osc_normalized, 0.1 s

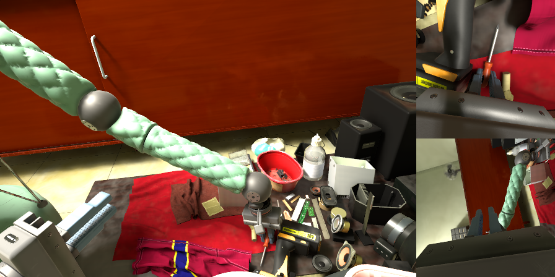R 590 -213 479, 51 86 0, 0 0 -100, 14. L 901 41 23, 15 -9 -98, -87 45 -17, 16. Camera 756 -497 749, -1 85 -52, 99 -6 -10

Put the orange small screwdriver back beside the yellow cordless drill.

[0.000, 0.000, 0.000, 0.000, 0.000, 0.000, 0.74, 0.000, 0.000, 0.000, 0.000, 0.000, 0.000, 0.75]
